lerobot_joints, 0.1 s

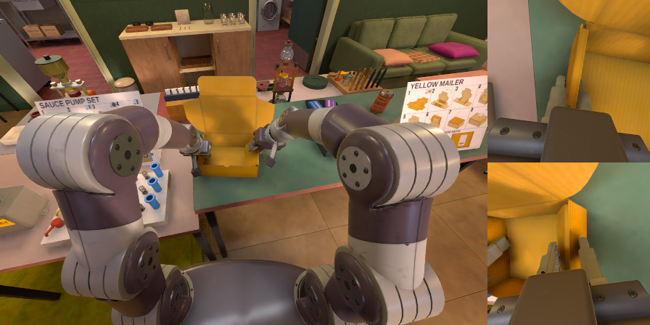R joints -10 1 23 98 34 31 -18, 506 -56 57, 42 38 -83, 12 -92 -37, 30. L joints -4 10 7 116 -2 15 4, 514 146 21, 51 -2 -86, -3 -100 1, 12. Torso joints 427. Base. Head 0 49. Camera 34 -16 529, 65 1 -76, 0 -100 -1
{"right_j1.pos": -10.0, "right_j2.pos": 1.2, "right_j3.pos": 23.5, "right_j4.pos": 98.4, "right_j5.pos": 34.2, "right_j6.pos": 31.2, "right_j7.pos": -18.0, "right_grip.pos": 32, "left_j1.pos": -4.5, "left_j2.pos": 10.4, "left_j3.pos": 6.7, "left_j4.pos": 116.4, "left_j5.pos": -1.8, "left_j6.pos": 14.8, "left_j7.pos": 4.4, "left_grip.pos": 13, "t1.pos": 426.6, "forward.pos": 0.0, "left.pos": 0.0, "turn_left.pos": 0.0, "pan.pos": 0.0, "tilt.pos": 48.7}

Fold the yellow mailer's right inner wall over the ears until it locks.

{"right_j1.pos": -16.1, "right_j2.pos": 3.4, "right_j3.pos": 19.9, "right_j4.pos": 100.9, "right_j5.pos": 10.5, "right_j6.pos": 25.9, "right_j7.pos": 7.3, "right_grip.pos": 31, "left_j1.pos": -4.2, "left_j2.pos": 10.4, "left_j3.pos": 7.4, "left_j4.pos": 117.1, "left_j5.pos": -2.2, "left_j6.pos": 12.3, "left_j7.pos": 4.9, "left_grip.pos": 3, "t1.pos": 426.0, "forward.pos": -0.1, "left.pos": -0.1, "turn_left.pos": 0.0, "pan.pos": 0.0, "tilt.pos": 48.7}
